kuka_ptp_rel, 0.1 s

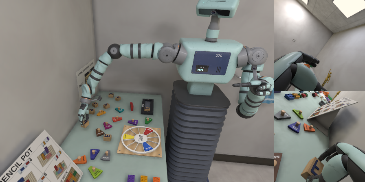R joints -1 94 -69 66 36 33 57, 206 -708 83, 1 5 -100, 97 -24 0, 22, tips 13 15 105, 13 64 105, 6 36 55. L joints 22 0 -13 129 35 -55 88, 457 8 479, 31 -95 4, -92 -31 -24, 81, tips 13 10 103, 18 -89 104, 3 -89 105. Torso joints 333. Base. Camera 1023 -324 710, -90 -8 -43, -10 99 3

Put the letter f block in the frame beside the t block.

R: PTP_REL {A1 -3.07, A2 1.50, A3 0.96, A4 2.97, A5 0.93, A6 3.10, A7 -6.26}
R: GRIP(7.6)
